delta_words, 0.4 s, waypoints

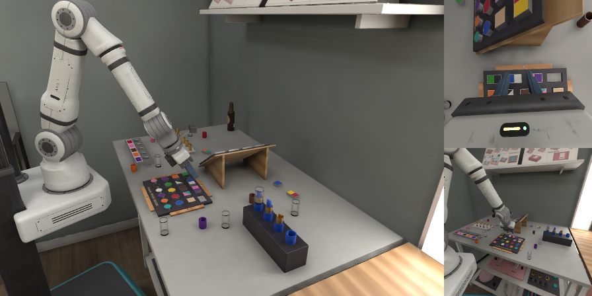R -102 510 945, 43 87 23, 47 0 -88, 36. Base. Camera 567, 0 40 92, 100 -1 0

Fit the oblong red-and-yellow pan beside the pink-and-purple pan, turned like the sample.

R right 72 up 26 near 70 tipnear 7 ccw 22 tipleft 9 B500500500
